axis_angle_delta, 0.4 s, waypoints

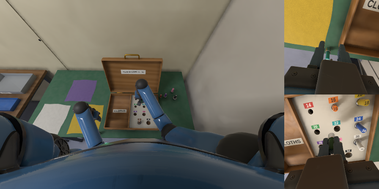R 463 3 131, 0 0 -100, 0 -100 0, 14. L 315 336 118, 0 0 -100, -1 -100 0, 35. Base. Head 0 60. Camera 97 0 874, 50 0 -87, 0 -100 0

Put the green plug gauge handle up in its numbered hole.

right position: -0.6 5.4 -3.1; rotation: 0.98 0.12 0.16 0.3; gripper: 0.0
left position: 0.0 0.0 0.0
base: 0.0 0.0 0.0
